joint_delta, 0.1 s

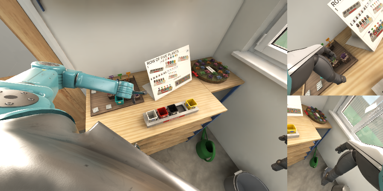R joints 25 50 -16 144 35 -113 61, 370 -291 293, 0 0 -100, 95 -31 0, 96, tips 15 -12 123, 21 106 124, 4 106 125. L joints 50 62 -81 123 20 -85 116, 399 314 125, 8 -8 -99, -71 -70 0, 71, tips 15 -4 124, 21 -90 126, 4 -89 126. Torso joints 465. Base. Head 32 52. Camera 90 40 655, 53 33 -78, 53 -85 0

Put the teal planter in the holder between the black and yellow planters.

R500500499500499500500500t500500500i500500500 L478606501501490624488501t500500500i500500500m500500500 B500500500
